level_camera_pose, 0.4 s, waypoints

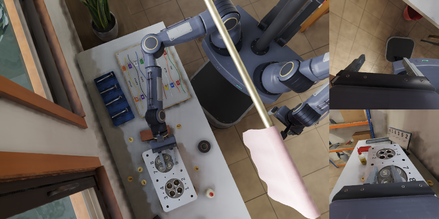R 21 1225 -12, 27 36 -89, -96 0 -29, 36. L 496 1151 160, 0 100 0, -72 0 69, 110. Base. Camera 1365, 0 98 19, 100 0 0
R505806247527536411404500471036 L624788290500600500428500569110 B500500500

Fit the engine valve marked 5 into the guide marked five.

R503792254528549417405500468062
